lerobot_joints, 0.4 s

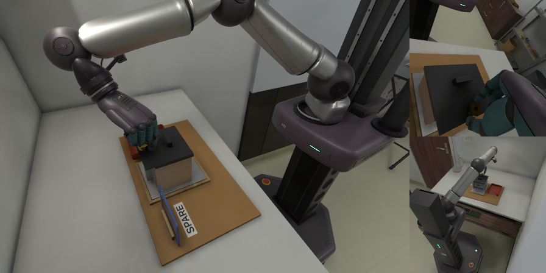R joints 29 59 34 49 -3 105 -134, 582 -88 896, 0 0 -100, -66 75 0, 16, tips 15 25 124, 15 67 126, 7 45 63, -10 43 56, -22 41 51. Torso joints 573. Camera 658 313 1240, -40 -66 -63, -87 50 3
{"j1.pos": 28.9, "j2.pos": 58.8, "j3.pos": 34.4, "j4.pos": 48.5, "j5.pos": -2.8, "j6.pos": 105.3, "j7.pos": -133.5, "grip.pos": 16, "thumb_x.pos": 15.0, "thumb_y.pos": 25.3, "thumb_z.pos": 124.4, "index_x.pos": 15.1, "index_y.pos": 66.6, "index_z.pos": 125.9, "middle_x.pos": 6.8, "middle_y.pos": 45.2, "middle_z.pos": 63.1, "ring_x.pos": -9.9, "ring_y.pos": 42.6, "ring_z.pos": 56.3, "little_x.pos": -21.7, "little_y.pos": 41.4, "little_z.pos": 51.1, "t1.pos": 573.5}

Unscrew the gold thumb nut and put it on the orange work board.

{"j1.pos": 28.7, "j2.pos": 58.9, "j3.pos": 34.3, "j4.pos": 48.4, "j5.pos": -3.0, "j6.pos": 105.6, "j7.pos": -133.5, "grip.pos": 23, "thumb_x.pos": 15.0, "thumb_y.pos": 21.3, "thumb_z.pos": 124.4, "index_x.pos": 15.1, "index_y.pos": 72.5, "index_z.pos": 125.9, "middle_x.pos": 5.8, "middle_y.pos": 44.0, "middle_z.pos": 73.3, "ring_x.pos": -9.8, "ring_y.pos": 39.4, "ring_z.pos": 62.8, "little_x.pos": -21.7, "little_y.pos": 39.4, "little_z.pos": 56.1, "t1.pos": 573.5}
